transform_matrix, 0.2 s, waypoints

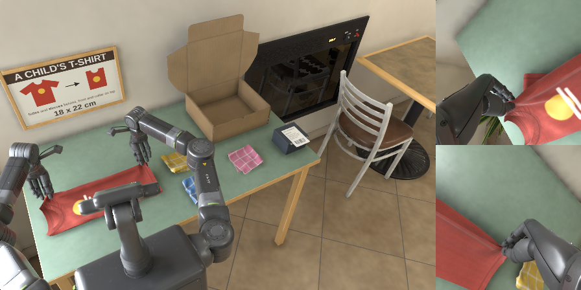R 618 -192 58, -55 0 -83, 83 0 -55, 0, tips 15 38 125, 21 50 126, 4 50 125, -13 47 122, -28 49 110. L 618 169 59, -55 -1 -84, -84 0 55, 0, tips 15 -38 126, 22 -52 126, 4 -52 125, -13 -47 122, -27 -49 110. Base. Camera -365 57 1157, 60 -38 -71, -50 -87 4
right matrix: 0.003 0.835 -0.551 0.618 1.000 -0.001 0.003 -0.192 0.002 -0.551 -0.835 0.058; gripper: 0.000; thumb: 0.015 0.038 0.125; index: 0.021 0.050 0.126; middle: 0.004 0.050 0.125; ring: -0.013 0.047 0.122; little: -0.028 0.049 0.110
left matrix: 0.007 -0.838 -0.546 0.618 -1.000 -0.005 -0.005 0.169 0.002 0.546 -0.838 0.059; gripper: 0.000; thumb: 0.015 -0.038 0.126; index: 0.022 -0.052 0.126; middle: 0.004 -0.052 0.125; ring: -0.013 -0.047 0.122; little: -0.027 -0.049 0.110
base: 0.000 0.000 0.000

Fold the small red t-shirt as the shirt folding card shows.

right matrix: 0.003 0.830 -0.558 0.629 1.000 -0.003 0.001 -0.192 -0.001 -0.558 -0.830 0.051; thumb: 0.017 0.057 0.118; index: 0.020 0.040 0.122; middle: 0.005 0.046 0.123
left matrix: 0.006 -0.831 -0.557 0.629 -1.000 -0.003 -0.007 0.170 0.005 0.557 -0.831 0.052; thumb: 0.017 -0.061 0.117; index: 0.020 -0.039 0.121; middle: 0.004 -0.047 0.123
